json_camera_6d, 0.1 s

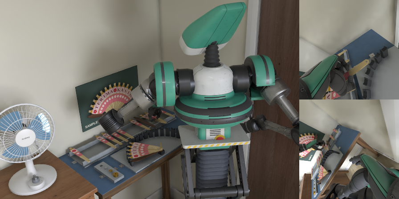R 363 179 1722, -94 35 -6, -2 12 99, 96, tips 15 -12 123, 21 106 124, 4 106 125, -13 107 122, -28 104 102. L 35 123 1949, 7 91 42, -63 36 -69, 9, tips 18 -29 107, 18 -62 109, 7 -44 68, -10 -41 61, -21 -40 56. Base. Camera 1015, -6 -91 -42
{"right": {"position": [0.363, 0.179, 1.722], "rotation": [-0.352, -0.930, 0.105, -0.024, 0.121, 0.992], "gripper": 0.096, "thumb": [0.015, -0.012, 0.123], "index": [0.021, 0.106, 0.124], "middle": [0.004, 0.106, 0.125], "ring": [-0.013, 0.107, 0.122], "little": [-0.028, 0.104, 0.102]}, "left": {"position": [0.035, 0.123, 1.949], "rotation": [0.774, 0.216, -0.595, -0.629, 0.363, -0.687], "gripper": 0.009, "thumb": [0.018, -0.029, 0.107], "index": [0.018, -0.062, 0.109], "middle": [0.007, -0.044, 0.068], "ring": [-0.010, -0.041, 0.061], "little": [-0.021, -0.040, 0.056]}, "base": [0.000, 0.000, 0.000]}

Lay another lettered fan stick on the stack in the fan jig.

{"right": {"position": [0.363, 0.179, 1.722], "rotation": [-0.354, -0.929, 0.105, -0.024, 0.121, 0.992], "gripper": 0.096, "thumb": [0.015, -0.012, 0.123], "index": [0.021, 0.106, 0.124], "middle": [0.004, 0.106, 0.125], "ring": [-0.013, 0.107, 0.122], "little": [-0.028, 0.104, 0.102]}, "left": {"position": [0.022, 0.148, 1.899], "rotation": [0.801, 0.193, -0.567, -0.595, 0.369, -0.714], "gripper": 0.005, "thumb": [0.018, -0.031, 0.106], "index": [0.019, -0.058, 0.107], "middle": [0.006, -0.044, 0.068], "ring": [-0.010, -0.041, 0.062], "little": [-0.021, -0.040, 0.056]}, "base": [0.000, 0.000, 0.000]}
